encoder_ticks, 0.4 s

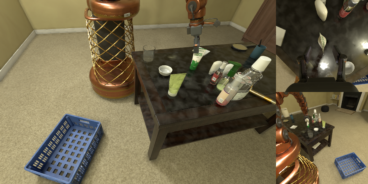R joints -55 20 14 18 -9 10 -21, 568 454 685, 18 28 -94, 82 -57 -1, 64. Torso joints 498. Camera 1175 -46 1034, -67 18 -72, 22 97 4
1424,2280,2213,2247,1950,2157,1804,64,498

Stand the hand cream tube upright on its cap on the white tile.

1388,2310,2227,2225,2020,2155,1743,64,498
